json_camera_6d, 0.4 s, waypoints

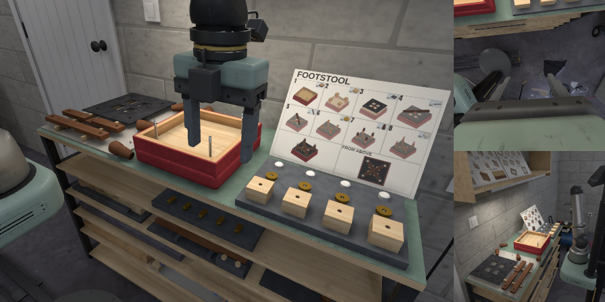R -11 -9 368, -2 86 51, 87 27 -41, 76. Base. Camera 457, 2 -86 -51
{"arm": {"position": [-0.011, -0.009, 0.368], "rotation": [0.491, -0.430, 0.758, 0.871, 0.267, -0.413], "gripper": 0.076}, "base": [0.000, 0.000, 0.000]}

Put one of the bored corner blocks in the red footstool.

{"arm": {"position": [0.114, 0.026, 0.467], "rotation": [0.491, -0.432, 0.757, 0.871, 0.264, -0.415], "gripper": 0.076}, "base": [0.000, 0.000, 0.000]}
